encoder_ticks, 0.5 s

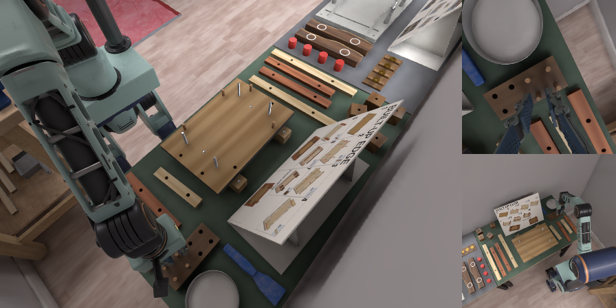R joints 12 43 0 88 0 49 -6, 574 -115 58, 0 0 -100, -11 -99 0, 26. Torso joints 388. Base. Camera 751 -44 706, -40 29 -87, 66 75 -5
2184,2535,2047,3055,2051,2600,1985,26,388,0,0,2048

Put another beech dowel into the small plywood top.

2183,2544,2047,3059,2051,2587,1985,26,388,0,0,2048
